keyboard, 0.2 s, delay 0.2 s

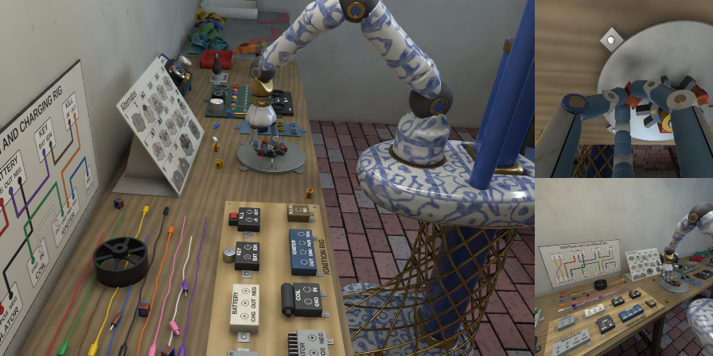R 13 674 1291, 2 100 1, 47 -2 88, 9, tips 0 -5 145, 15 8 147, -15 7 147. Base. Camera 743, 3 52 86, 100 -5 0

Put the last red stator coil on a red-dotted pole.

> f1 x9
